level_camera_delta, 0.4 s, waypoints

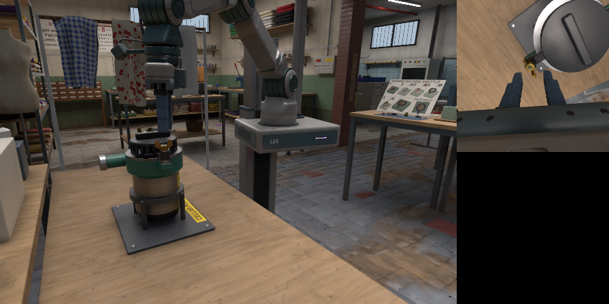R -133 101 583, -3 100 -3, -3 3 100, 30. Base. Camera 355, 0 27 96, 100 1 0

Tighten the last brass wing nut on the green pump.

R529445552476442529552 B500500500
